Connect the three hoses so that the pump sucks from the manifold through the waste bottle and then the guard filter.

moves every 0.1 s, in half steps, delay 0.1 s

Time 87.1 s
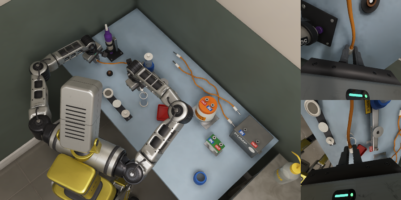C564 R488842429508599508577489563013e529779369 L424883496506599512437513423013e370818439

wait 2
R500492500 L502486499
R503482501 L504470495
R507470505504500503500 L509452486499498498500
R512462510509502504500 L517442473497496495500
R522460516516504510500 L531430456494492485500
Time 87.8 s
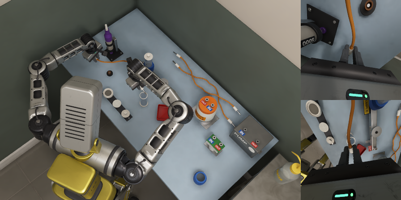C564 R489838430507599510577489563013e530777367 L425876494507599511438513422013e367814439

R531460520523504513500 L544424441491486475500
R541466517524502517500 L547420435490482472500
R545474513524502517500 L550416435489482470500e469478489
R549482508524506517500 L551414442489484470500e478478493
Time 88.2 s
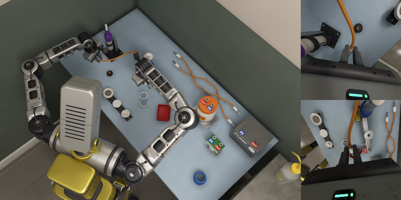C564 R496830433497597525579487559013e539779358 L434860481523597507450518416013e360810437

R553486506524510515500 L553412447487486471500e486480494
R554488503524514515500 L556412452484488470500
R555488501526518516500 L560410459483488468500
R547486500525520514500 L558416465484490470500
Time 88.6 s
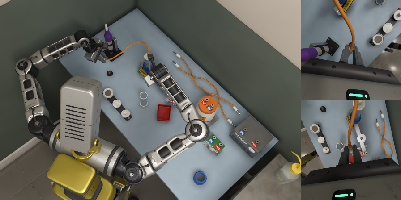C564 R507827434490590543586486550013e548784346 L445841470543590501463519409013e359806437

R538484500523516513500 L550426471487490475500
R524482499516512510500 L536440479491492482500
R512482493511508508500 L524450481493494488500
R501484493506504503500 L510462484496498493500
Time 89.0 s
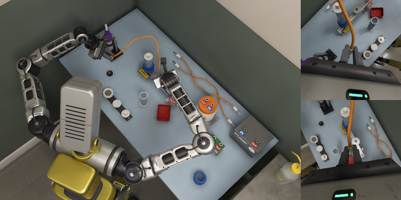C564 R515823434488582557592487538013e552787338 L455826465557582497472516405013e361804437

R496488493 L498476488
R497492495 L495490494
R499496498500500500500
R500500500 L500500500
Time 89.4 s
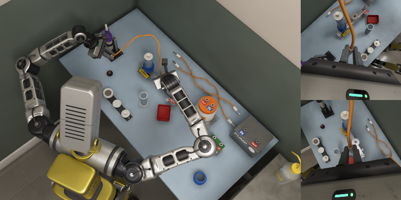C564 R514821433488580558592487537013e553786336 L455822462559581497473516405013e361803437

hold
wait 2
B500500496
B500500486
B500500470
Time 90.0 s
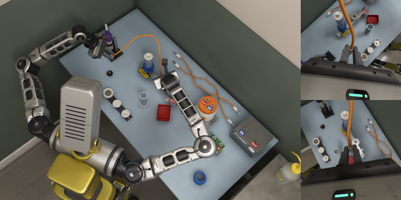C564 R515821432488580558592487536013e553786334 L456822462559581496472516405013e362803438

R502500499 L502500499 B500500455
R503500496 L504500498 B500500442
B500500434
B500500429
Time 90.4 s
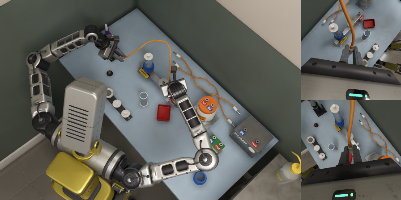C564 R528821419497580559597487523013e552786314 L475822457558581488459516410013e380803447

B500500429
B500500432
L500498500 B500500439
B500500450
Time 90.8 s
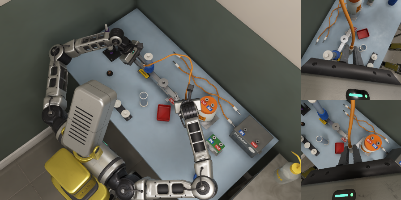C564 R544821396509580559599487502013e546786290 L499822445554581476442516420013e405803455

B500500464
R499500503 L498500501 B500500480
B503500494
R499500503 L497500504 B514500502
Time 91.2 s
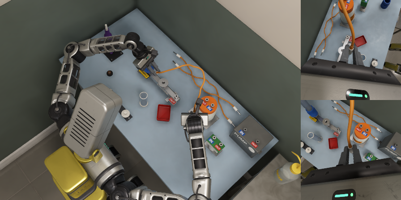C564 R550821385514580558599487493013e543786282 L510822438552581471434516426013e414803456

B530500504
B544500505
B553500506
B556500506
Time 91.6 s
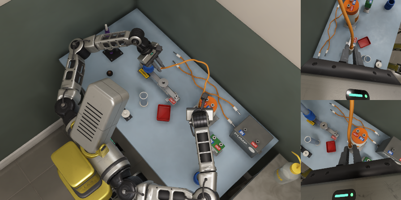C564 R560821396514580558599487494013e556786294 L519822448552581472436516425013e425803466

B552501506
B541501505
B526500503
hold
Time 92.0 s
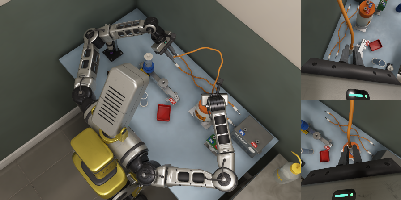C564 R575821411512581558599488496013e571786308 L533822463552581473437515424013e437803478

hold
hold
hold
hold
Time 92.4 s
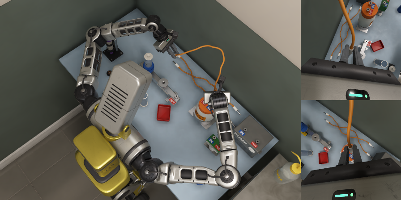C564 R575821411513580558599487496013e571786307 L533822462553581473437516424013e437803478

hold
hold
hold
R500498500 L501498497
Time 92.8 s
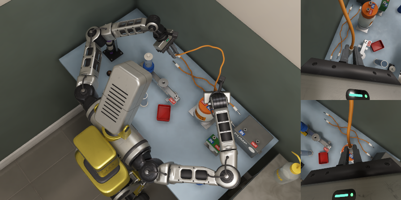C564 R575821411513580558599487496013e571786307 L533822463553581473437516424013e437803478

R503486492 L504492486
R506474486503502501500 L512488471
R512474476507504501500 L522498448496500497500
R520482469511506499500 L533510429493500495500
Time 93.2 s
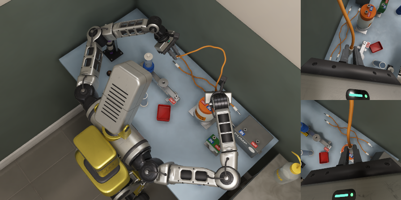C564 R576817408513579560599488494013e570786304 L536820457553580472437515424013e439802478

R524490465512506498500 L541518415491500491500
R528496463513508500500 L546520408488500490500
R530502462513508500500 L547520405487500489500
R532504463512508498500 L548518407487500489500
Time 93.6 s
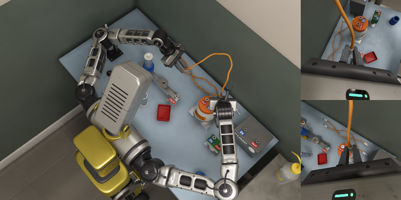C564 R582816401517573566598488488013e569791293 L545824438558574466438513423013e447805476

R534506462512508498500 L551516408487500489500
R536508461512508498500 L551516408487500489500e554510483
R538510460513508500500 L551516408487500489500e557510479
R537510463513506500500 L552514409487500489500e557510475
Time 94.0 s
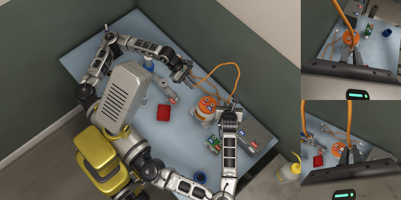C564 R590817392522566572597488481013e565797283 L556828418564566460439511422013e458807473

R540514463514506501500e480532461 L552516409486500491500
R543512466514508501500 L553514411486500491500
R543510466517508502500 L553512411486498491500
R546518467517508502500 L553518411486498491500
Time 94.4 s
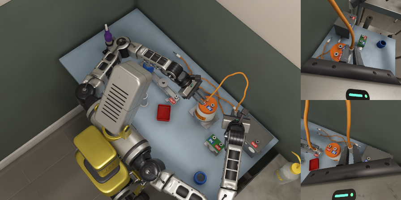C564 R598820385525558577596492475013e561803275 L567831398568557454440507420013e472810465

R549518469517508502500 L555518412486498491500
R551520473515508503500 L554520413487498493500
R553526477515508503500 L552524414487498493500
R554532478515508503500 L551528417486496491500
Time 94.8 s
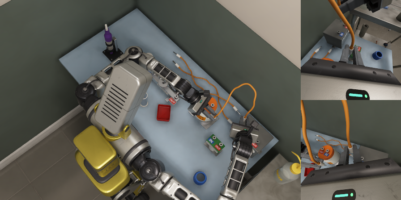C564 R609825379529549582595497468013e558807271 L579836380571549449441502419013e485816454

R552538482512506501500 L547534426491498491500
R544542488507504501500 L539538437495498494500
R532546497 L529540453
R523544501 L522538468
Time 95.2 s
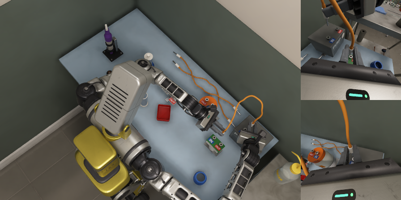C564 R619833376531544584594500465013e558808272 L587843366574543448442500418013e492823442

R513536502 L513530482
R506524503 L509520491
R502512504 L503510496
hold
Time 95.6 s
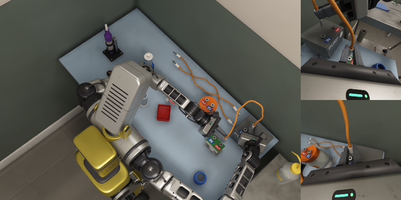C564 R621839377531544584594500465013e560809273 L589848363574543448443500418013e494826438

hold
hold
hold
R488504504 L498506496496502497500
R477510508502500499500 L494510492495502496500
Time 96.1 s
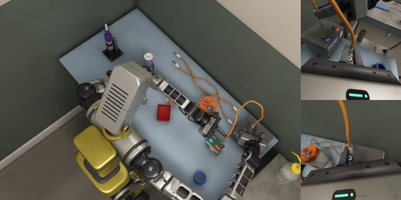C564 R620839377531544584594500465013e559809273 L589848363574542448442500418013e493827438

R477516508 L493514490495500496500
R484516504 L495514491
R494514501 L498514496499500498500
R498512501 L499512498
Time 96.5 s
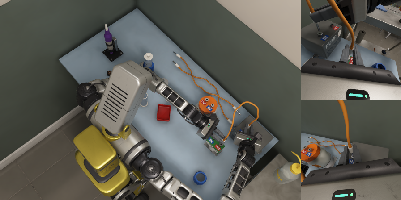C564 R616843378531543585594500465013e559809272 L588851361575540447442500418013e492831438

R500512500 L500512500
R500512500 L500512500
R500512500 L500512500
R500510500 L500510500
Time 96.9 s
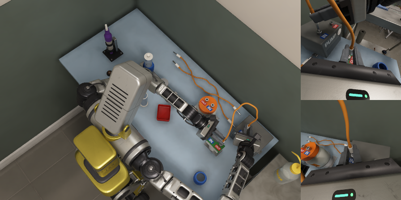C564 R616845378531543585594500465013e559810272 L588854361575539447442500418013e492833437

R500508500 L498508501
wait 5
R499500498
hold
hold
R499508498 L500508500
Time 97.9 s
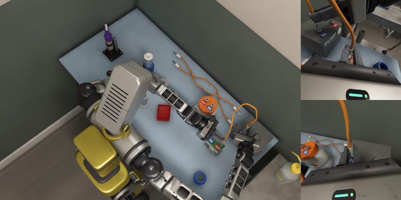C564 R616846378531543585594500465013e559810273 L588855361575539447442500418013e492833437

R500516500 L500518500
R500522500498500501500 L500524500e501502497
R500528500496500502500 L500530500502500504500
R500534500495500503500 L502536499
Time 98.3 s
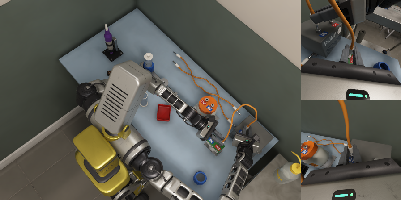C564 R616847378532542585594499465013e559810273 L588856361575538447442500418013e492834437

R500536500 L500538500504500507500
R500540500493498504500 L500544500505500509500
R500548500490498507500 L501552502
R500556500 L501560502507500512500
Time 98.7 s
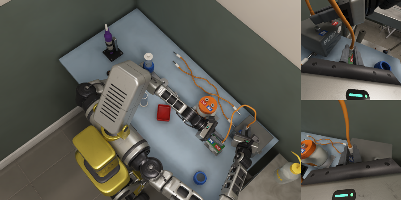C564 R616849378533542585594498465013e560810273 L588857361576538447442501419013e492834436

R502562499489498508500 L503566501507500514500
R502558499487498509500 L501566502
hold
L501548502507500512500
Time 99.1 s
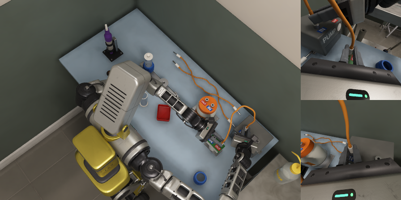C564 R616852378532544584594499465013e560811274 L588860361575539446442501419013e492835436

hold
hold
R500548500 L501552502507500514500
R500554500489498508500 L501558502
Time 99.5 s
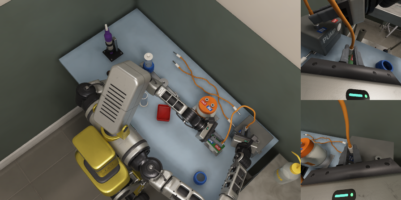C564 R616852378533544584593498464013e560811274 L588860361575539446442500419013e492835436

hold
R500552500 L501556502
R500538500490498507500 L501542502506498511500
R500522500494498505500 L501526502505498509500
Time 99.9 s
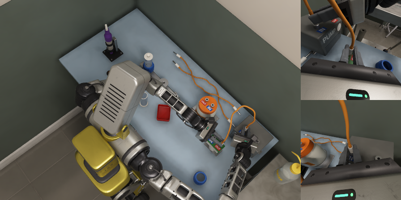C564 R616852378533543584593498464013e560811274 L588860361575539446442500419013e492835436

R500508500497498504500 L501512502503500505500
R500496500499498503500 L501498502499500503500
R500494500 L501496502
R500494500501500502500
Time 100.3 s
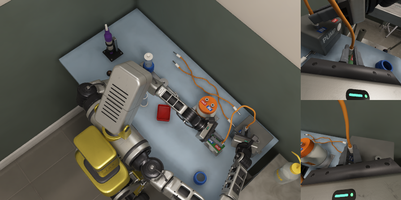C564 R616852378531544584594499465013e560811273 L588860361575539446442500419013e491836436

hold
hold
R499496498502500499515 L501498502500500500515
R498496496 L499500503
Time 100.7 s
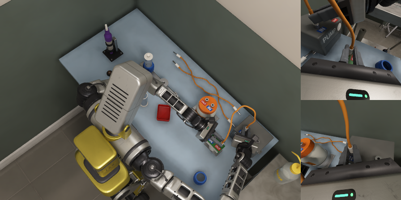C564 R616851378532543584594500465028e560811273 L588860361575539446442500419028e491835436

R490498481 L484500508
R484490465498500501500 L467498515
R479466457496498500500 L452492516
R476442458493496499500 L443490512e468516537
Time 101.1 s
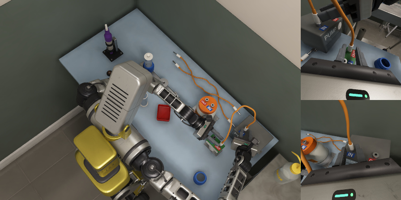C564 R614847372531544584594499466028e555811268 L582859364575539446442500419028e487838441

R474422468489494497500 L440488507
R475408479483490493504 L438490503500500500504
R477402492476488492500 L437494508502500504500
R479400502473486492500 L437498517505502506500
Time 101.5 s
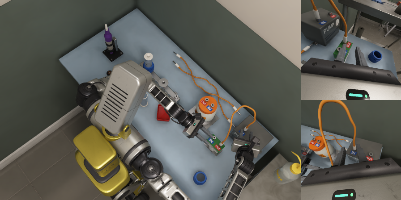C564 R608829367528553580596491472032e552809265 L569857365574540447442500419032e480841448

R481402515472482490500 L438504533513504511500
R483408524471482488500e546460553 L440510545520504517500e477454551
R486418537468482487500 L442516562524508519500e473434557
R489428544468482487500 L448518577526512520500e467424558
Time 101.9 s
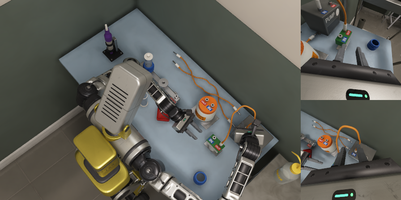C564 R605809372524567570597479488032e561802275 L556858375568554450439504421032e474834459

R494448553468482487500 L455516591526516520500
R498466556471484488500 L465514602528516519500
R499486559472486490500 L475514608527514517500
R501500558472488490500 L482514611527510517500
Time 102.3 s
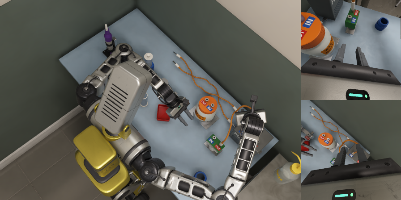C564 R604800383522579557595470505032e568790293 L548861395555572457430510429032e465819469

R504514554475490491500 L490512614526508516500
R505524552476492492500 L496512613526504516500
R504534550476492492500 L500512613526500516500
R504540550477492494500 L502512616527498517500
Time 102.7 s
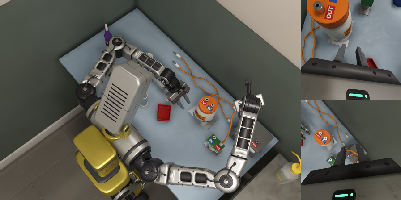C564 R605805395523588542593467518032e570785308 L547864420545584470427515434032e460813472

R505546547477492494500 L502512616527494517500
R504554546475492495500 L504512615527492517500
R504560543477492494500 L504512615528490519500
R504566541478492496500 L506510614529488521500e521472489
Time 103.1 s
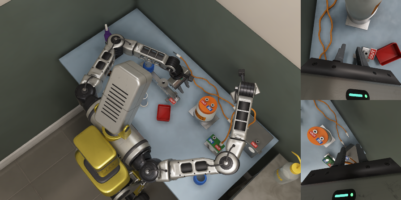C564 R605816405525593527590468529032e571784323 L548866445533594490428518433032e460809472

R504570538478492496500 L504508611530488523500
R505572536478492496500 L502508607530486523500
R504576534478492496500 L499508602529486521500
R505580531479492495500 L499506598527488522500
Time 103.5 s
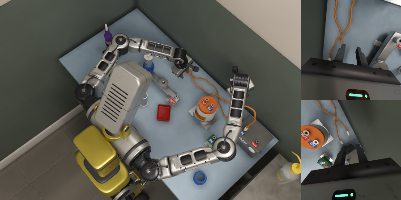C564 R606831412526596513587471540032e570788337 L548868467518598512431521431032e467805468

R505586531479492495500 L499506593528490524500
R507592530481492494500 L499506589527490522500
R509598529485494497500 L502510580524492519500
R509602525489494497500 L503512571518496518500
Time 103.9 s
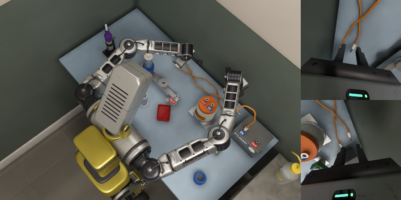C564 R608851419528596501584475548032e568797350 L548869487501595531432523430032e477806461

R508598520494496497500 L503516553513498511500
R508586516496498497500 L502518538510498506500
R509568509 L501518524
R508552503 L503516514
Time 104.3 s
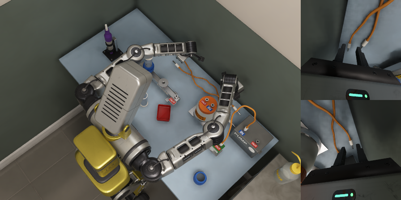C564 R610869422530595498582475551032e565807358 L548873495494592538432524431032e483810456

R505530497 L501510506
hold
hold
hold
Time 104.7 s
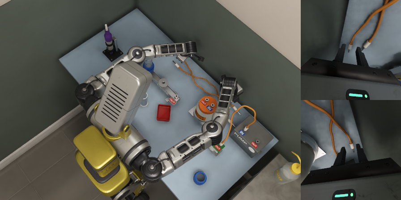C564 R610873422530595498582475551032e565809358 L548874496494592538432524431032e483811455

hold
R507514496500498500500 L492514506
R514530493498496501500 L485528515501498502500
R518542491498496501500 L482538518
R516540492500494500500 L483534516500498500500
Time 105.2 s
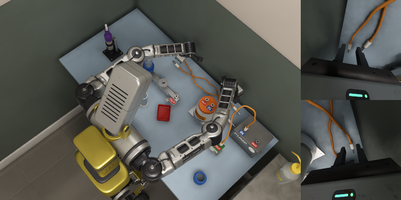C564 R612877421529596498582476552032e565813358 L546878498493592538432524430032e482814456

R515534490500496500500 L485530515
R513528491 L491524514500498500500
R509520495 L495518512
R506514499 L497512508
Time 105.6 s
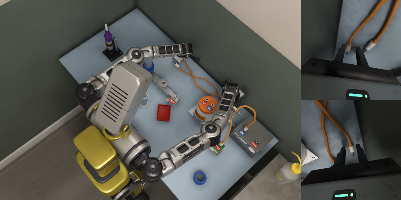C564 R615884419529596499581476554032e564816359 L544884501493592538433524430032e482817456

L498506505
R502504499 L499506503
hold
R502506499500500500468 L499506503500500500468
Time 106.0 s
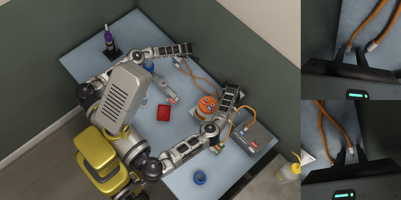C564 R616885419529596499581476554032e564817359 L544885502493592538433524429032e482818456

hold
hold
hold
hold
hold
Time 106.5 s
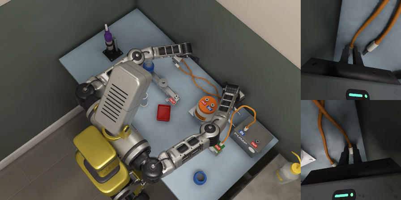C564 R616886419529596499580476554013e564817359 L544885502493592538433524430013e482818456

R502496499 L500498500
R502484499e499478503 L500486500e498482501
R502464499e497460504 L500466500e500464500
R498450501e497450504 L500452500e500452500
